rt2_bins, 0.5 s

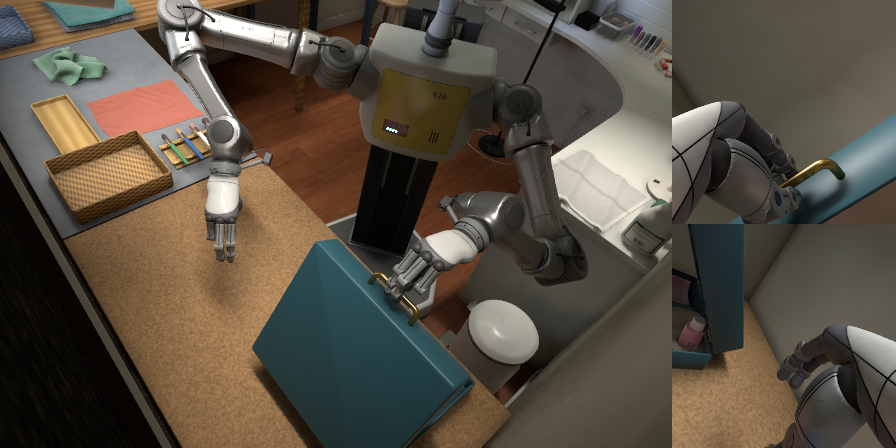R 595 -323 185, 25 7 -97, 93 24 26, 69, tips 12 8 134, 26 94 136, 7 94 135, -11 43 72. L 711 38 353, 57 -40 -72, -59 41 -70, 2, tips 17 -38 134, 25 -56 135, 7 -56 135, -11 -47 60. Base. Camera 1165 -20 1016, -64 -9 -76, -26 96 11

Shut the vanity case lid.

0 128 128 128 128 128 128 84 128 128 128 128 128 128 128 128 128 128 128 128 66 172 71 107 98 129 255 128 128 128 128 127 128 128 128 128 128 128 128 128 128 128
